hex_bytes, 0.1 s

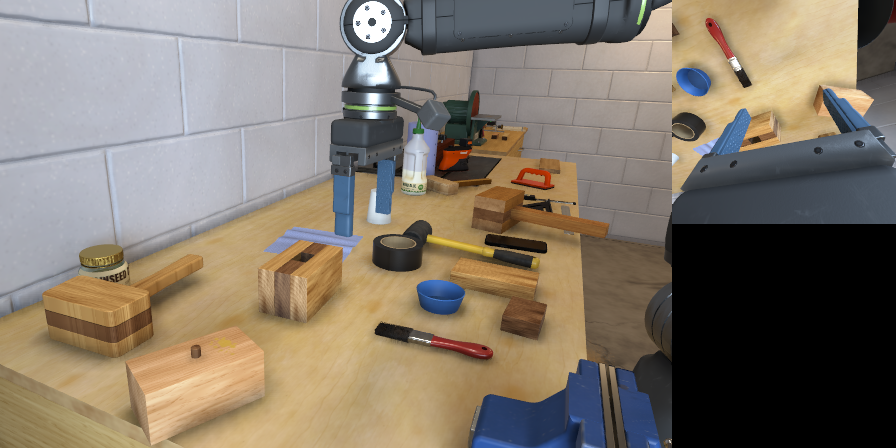R 42 173 576, 0 100 -1, -49 0 -87, 104. Camera 1318, 1 31 95, 100 -3 0

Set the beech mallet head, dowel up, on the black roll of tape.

7C684A8307ED8248E30DF
